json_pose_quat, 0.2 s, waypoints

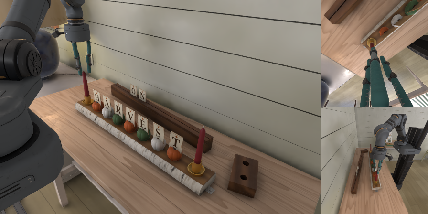R 496 437 219, 0 0 -100, 2 -100 0, 37. Base. Camera 22 -456 570, 66 57 -49, 67 -74 3
{"arm": {"position": [0.496, 0.437, 0.219], "rotation": [0.002, -1.000, -0.009, 0.000], "gripper": 0.037}, "base": [0.000, 0.000, 0.000]}

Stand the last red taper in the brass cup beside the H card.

{"arm": {"position": [0.472, 0.416, 0.246], "rotation": [-0.001, -1.000, -0.009, 0.003]}}
